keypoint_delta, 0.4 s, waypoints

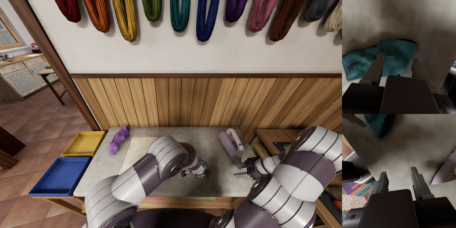R 381 665 298, -45 86 23, 47 1 88, 50. L 184 708 330, 33 89 33, 17 28 -94, 59. Base. Camera 1627, 0 63 77, 100 0 0

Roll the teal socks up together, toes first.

R500500500 L501525497499500503500498502 B500500500
